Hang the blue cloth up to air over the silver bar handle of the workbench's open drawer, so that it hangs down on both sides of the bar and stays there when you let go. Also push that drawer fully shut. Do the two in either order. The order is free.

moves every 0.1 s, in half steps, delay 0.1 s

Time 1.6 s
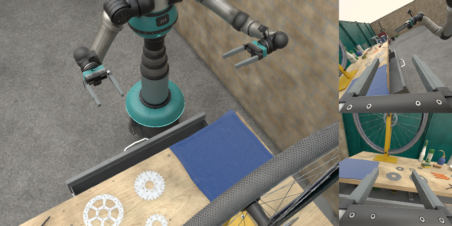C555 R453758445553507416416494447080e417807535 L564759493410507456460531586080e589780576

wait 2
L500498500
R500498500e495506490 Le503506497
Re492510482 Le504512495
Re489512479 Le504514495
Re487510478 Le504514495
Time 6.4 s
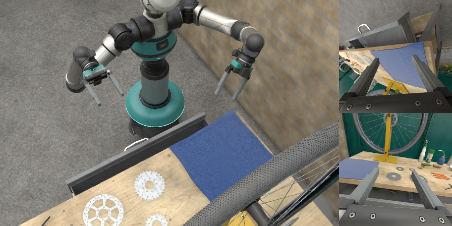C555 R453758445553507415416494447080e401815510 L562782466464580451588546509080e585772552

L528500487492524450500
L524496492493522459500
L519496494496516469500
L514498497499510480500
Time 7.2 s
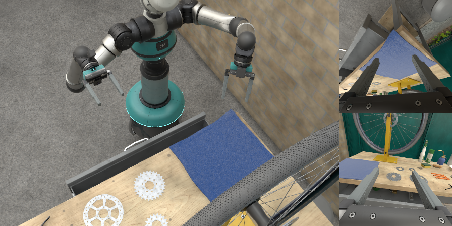C555 R453758445553507415416494447080e401815510 L570781463492587451599500483080e582765550

L497518480
L493538459499498502500
L489554443
L490558439
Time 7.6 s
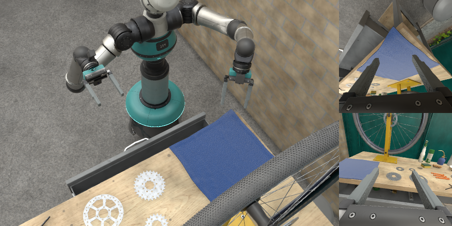C555 R453758445553507415416494447080e401815510 L569787457491587451599500484080e580767547

L491556448
L496550464e482516481
L499538478e492512493
L498530489
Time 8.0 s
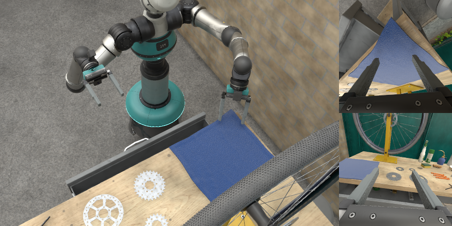C555 R453758445553507415416494447080e401815510 L568799447492587451599500484080e573771540

L498518495
hold
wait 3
L502502501
L502506501
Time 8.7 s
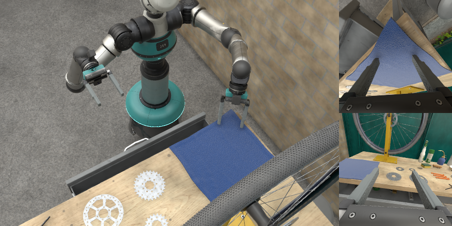C555 R453758445553507415416494447080e401815510 L567802446492586450599500484080e573772540

L502510501
L500512500
L500512500
L500512500
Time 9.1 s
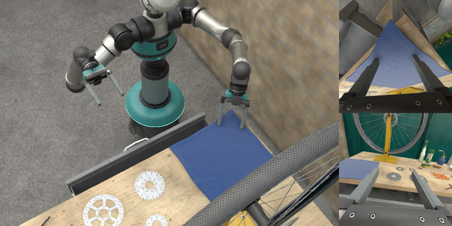C555 R453758445553507415416494447080e401815510 L568803446492586450599500484080e574774540

L500500500
hold
hold
hold
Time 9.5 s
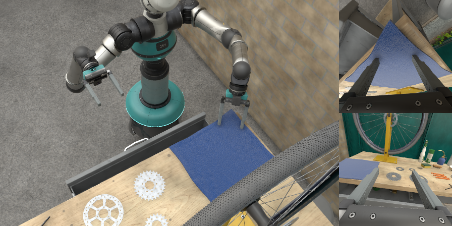C555 R453758445553507415416494447080e401815510 L568803446492586450599500484080e574774540

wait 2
L498502499500500500490
L498502499502500501490
L500504500502500501490
L500506500500500500490
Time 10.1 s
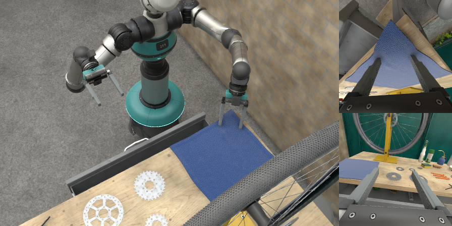C555 R453758445553507415416494447080e401815510 L568803446492587451599500484070e573774540

L502506501500498500490
L502506501500498500490
L500506500500500500490
L500506500502500501490
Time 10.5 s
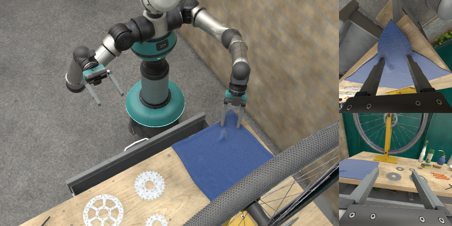C555 R453758445553507415416494447080e401815510 L568804446492586450599500484051e574774540

L500506500502500501490
L500506500502500501490
L502508501500500500490
L500508500500500500490
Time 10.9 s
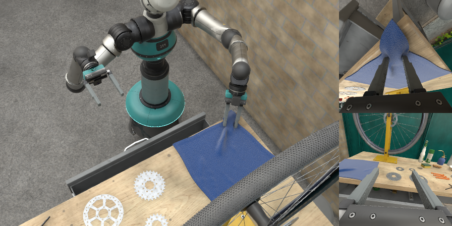C555 R453758445553507415416494447080e401815510 L568804446492586450599500484032e574774540

L500506500502500501490
L500506500502500501490
L500508500502500501490
L500508500502500501493
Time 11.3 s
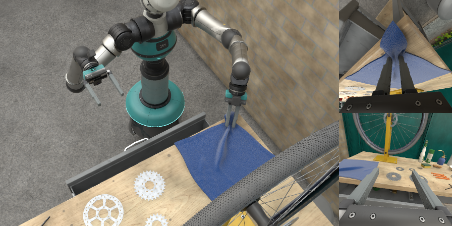C555 R453758445553507415416494447080e401815510 L568804446492586450599500484014e574774540

L500506500502500501494
L500506500500500500495
L500508500500500500495
L500508500503502499495
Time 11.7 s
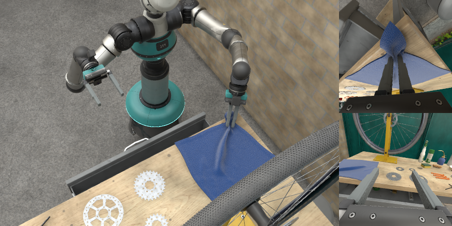C555 R453758445553507415416494447080e401815510 L568804446492586450599501485010e574774540

hold
L500508500502500501500
hold
hold
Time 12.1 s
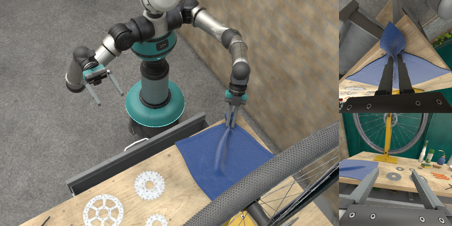C555 R453758445553507415416494447080e401815510 L568804446492586450599500484010e574774540

R493504495503500503489 L500488500
R487510489509498505500 L500464500
R476516483516498508500 L492436499497506497500
R467520480521498512500 L484420498494512494500
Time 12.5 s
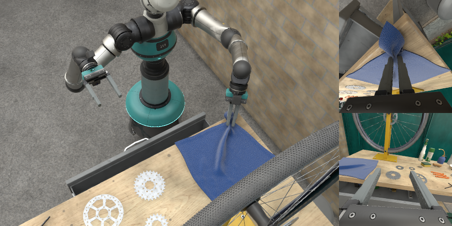C555 R452759444553511416416494446069e400814510 L568800446491587451599501484010e572772539

R463520478524498515500 L473424499488520491500
R463522478524496515500 L462438499483526488500
R465522479524496515500 L458444498482530485500
R464522476522498515500 L454442498482530485500
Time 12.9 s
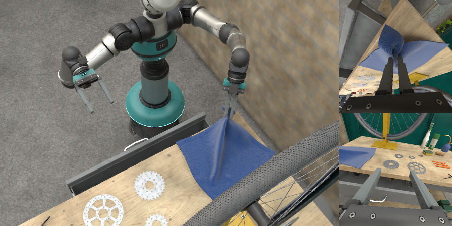C555 R444763439553531421418495443069e396806510 L562785446490583445595492471009e570765539

R463522478522498515500 L454442498482530485500
R463520478524498515500 L456444499481532487500
R463520478524498515500 L453444500483532488500
R463520478522496515500 L453444500482532485500e490476503
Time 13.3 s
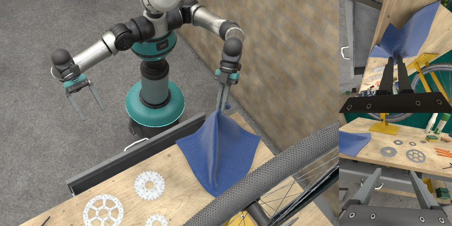C555 R436768434550550429419496441069e393795510 L552772445485576437585477452008e569762540

R463522478522496515500 L454444498482532485500e487474502
R463520478522498515500 L455446501482530485500
R463520480522498515500 L451448501482530485500
R464518481522498515500 L442452502479530486500
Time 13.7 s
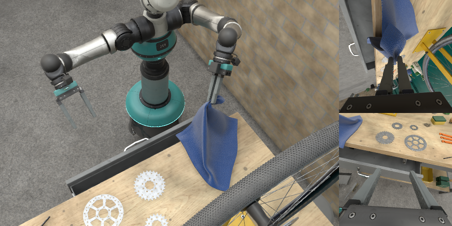C555 R428773429545567441421498438069e392781510 L542760445478570432568461438008e567757540

R472514483517498512500 L433454503478528485500
R483508489510500508500 L428460504476526485500
R489504494 L422462504476524485500
R497502497502500501500 L421464506476524485500
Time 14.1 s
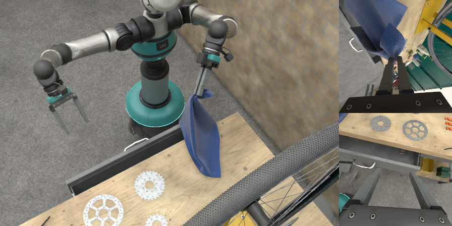C555 R421776426539578452422500437069e394768510 L528750446471561426549443434008e564755540

L421462506476526485500
L423462506476526485500
L421462506476526485500
L421462507474526484500e476486496
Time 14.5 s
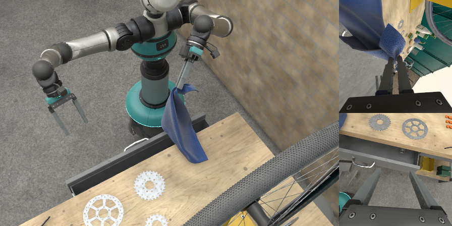C555 R421776425539579452422500437069e394767510 L510742447463551423529427438008e560753538

L423464508473524486500
L423464508475524487500
L421470512476524485500
L422480516474524484500
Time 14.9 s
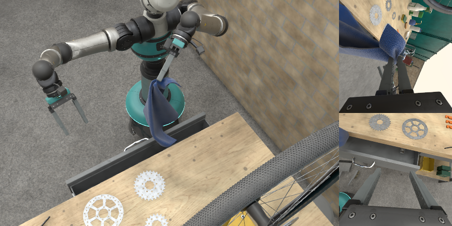C555 R421776425539579452422500437069e394767510 L493733448454541422509414450008e554751536

L425494526474524484500
L426506535475522482500
L424512539473520482500
L424514539473520482500
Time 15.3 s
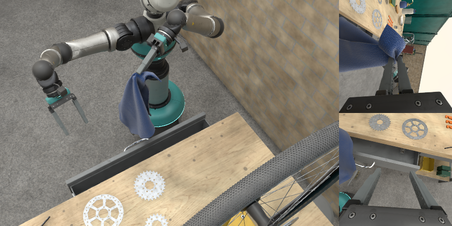C555 R421776425539579452422500437069e394767510 L476731454445533423490406467008e550752535

L427518537475520482500
L433526533475520482500e495504496
L451550523473516480500e506518494
L473576511474512478500
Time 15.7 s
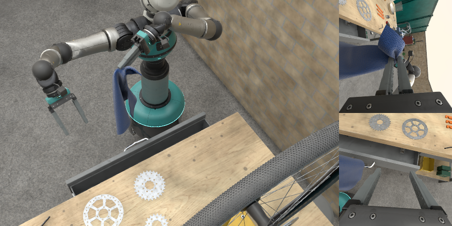C555 R421776425539579452422500437069e394767510 L459736462438526426473404489008e549754533

L487598502475510474500
L492606497473510473500
L495608496475510474500
L495610496475510474500
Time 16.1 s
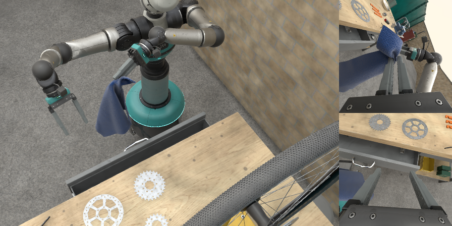C555 R421776425539579452422500437069e394767510 L455755463436523426455411511008e553763531

L495610496474508471500
L497610497474508471500
L495608496475508474500
R504502501 L495608496475508474500
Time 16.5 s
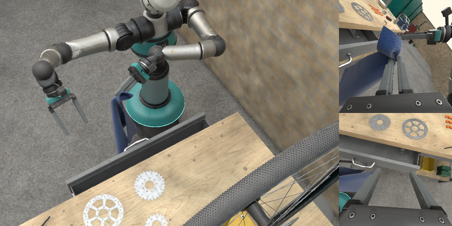C555 R421776425539579452422500437069e394767510 L454780462436523426439426530008e555775529

R517508506502502501500 L492608497473508473500
R534518512503504503500 L495608496475508474500
R559530519505506504500 L500608494476506472500
R580540525507506505500 L507606492476502472500
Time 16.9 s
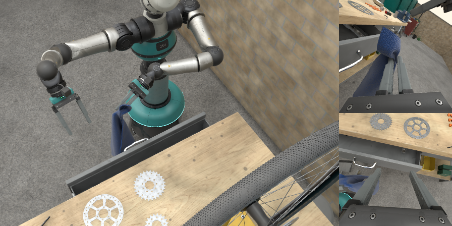C555 R425778427537580453421500438069e394769510 L453804462436522426429446546008e555790529

R590544528509506505500 L520602486477492475500
R592544529509508505500 L535598479478484477500
R592544529509508505500 L543594475478478479500
R592544529509508505500 L545588476480476480500
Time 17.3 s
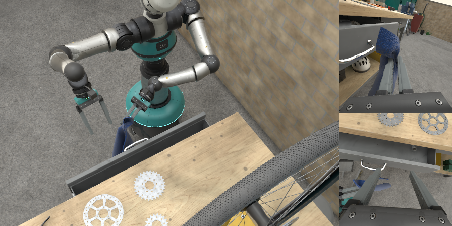C555 R444788433531584455418500443069e394770509 L457827459443521420419469550008e553806532

R592544529508506503500e522462487 L537570481485482484500
R588542528508506503500e530456483 L524546487489488490500
R571534521506506502500e529460485 L513524494494494494500
R548522515504504501500
